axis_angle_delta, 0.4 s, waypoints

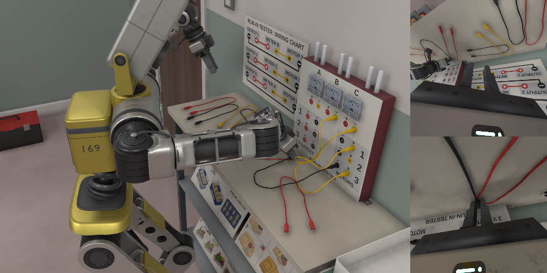R 543 128 18, 54 18 -82, -32 95 0, 10. L 312 387 244, 44 -15 -88, 31 95 0, 23. Base. Camera 111 -972 798, 10 85 -52, 99 -13 -1

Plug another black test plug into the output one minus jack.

right position: -0.5 -0.2 1.4; gripper: 0.0
base: 0.0 0.0 0.0
